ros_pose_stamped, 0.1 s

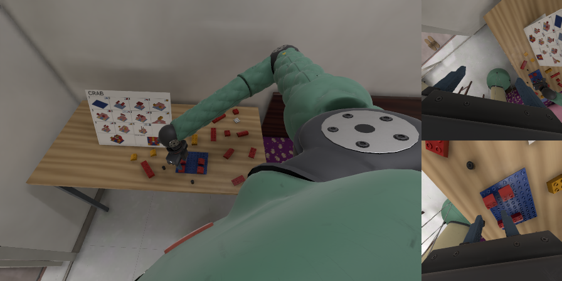R 509 -191 805, -8 -5 -100, 53 -85 0, 40. L 735 324 1314, 0 0 -100, 0 -100 0, 110. Head -39 54. Camera 120 -45 1550, 44 -37 -82, -63 -78 1
right_pose: {position: {x: 0.5090, y: -0.1913, z: 0.8052}, orientation: {x: 0.960, y: 0.277, z: -0.045, w: 0.014}}
right_gripper: {position: 0.0403}
left_pose: {position: {x: 0.7345, y: 0.3240, z: 1.3141}, orientation: {x: -1.000, y: 0.000, z: 0.002, w: 0.000}}
left_gripper: {position: 0.1100}
head: {pan: -0.683, tilt: 0.949}

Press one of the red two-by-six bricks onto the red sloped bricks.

right_pose: {position: {x: 0.5412, y: -0.1530, z: 0.7979}, orientation: {x: 0.980, y: 0.196, z: -0.034, w: 0.007}}
left_pose: {position: {x: 0.7340, y: 0.3240, z: 1.3142}, orientation: {x: -1.000, y: 0.000, z: 0.001, w: 0.001}}
head: {pan: -0.681, tilt: 0.949}
